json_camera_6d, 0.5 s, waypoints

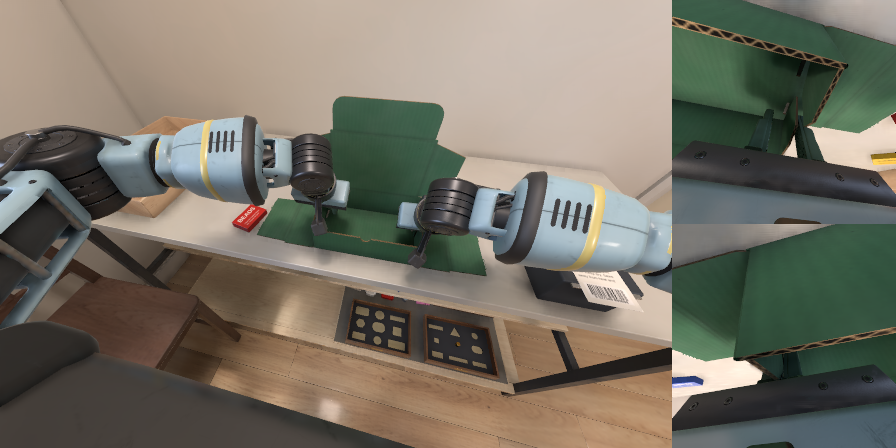R 192 4 540, 12 14 98, -98 -15 14, 2. L -22 -40 555, 8 26 96, -98 -17 13, 30. Base. Camera 428, 0 -67 -74
{"right": {"position": [0.192, 0.004, 0.540], "rotation": [-0.164, 0.980, -0.116, -0.980, -0.147, 0.135], "gripper": 0.002}, "left": {"position": [-0.022, -0.040, 0.555], "rotation": [-0.195, 0.951, -0.240, -0.977, -0.167, 0.131], "gripper": 0.030}, "base": [0.000, 0.000, 0.000]}

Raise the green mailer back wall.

{"right": {"position": [0.192, 0.006, 0.542], "rotation": [-0.161, 0.981, -0.108, -0.980, -0.146, 0.136], "gripper": 0.000}, "left": {"position": [-0.094, -0.084, 0.500], "rotation": [-0.025, 0.919, -0.393, -0.964, 0.081, 0.251], "gripper": 0.000}, "base": [0.000, 0.000, 0.000]}
